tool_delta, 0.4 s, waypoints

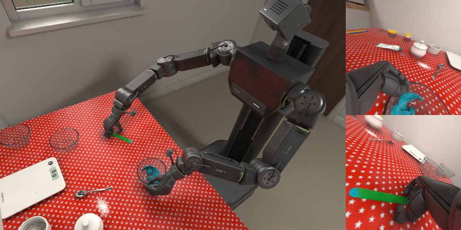R -223 821 643, 9 99 -11, -77 0 -64, 17, tips 14 18 90, 14 58 92, 5 37 63, -8 34 56, -18 33 50. L -34 768 368, -72 64 26, 19 -17 97, 0, tips 13 -32 105, 18 -43 105, 3 -43 105, -11 -40 102, -23 -40 92. Camera 818, 6 71 70, 100 -8 0

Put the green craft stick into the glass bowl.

R500499501500500500492t501504500i501492500m500500500r500500500l500500500 L500500500t501487494i499509496m500502500r501503499l500500500
